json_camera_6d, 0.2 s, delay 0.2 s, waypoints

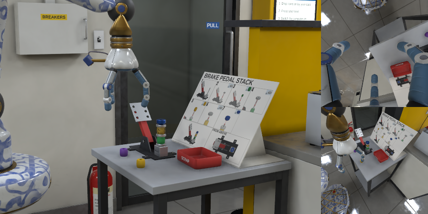R -107 -13 1284, -1 99 16, 46 -14 87, 109, tips 0 -65 147, 53 31 147, -53 31 147. Camera 1271, 0 -99 -16
{"arm": {"position": [-0.107, -0.013, 1.284], "rotation": [-0.885, -0.081, 0.458, 0.465, -0.139, 0.874], "gripper": 0.109, "thumb": [0.000, -0.065, 0.147], "index": [0.053, 0.031, 0.147], "middle": [-0.053, 0.031, 0.147]}}

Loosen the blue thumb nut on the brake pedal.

{"arm": {"position": [-0.084, -0.017, 1.341], "rotation": [-0.327, -0.156, 0.932, 0.945, -0.051, 0.323], "gripper": 0.077, "thumb": [0.000, -0.053, 0.147], "index": [0.037, 0.021, 0.147], "middle": [-0.037, 0.021, 0.147]}}
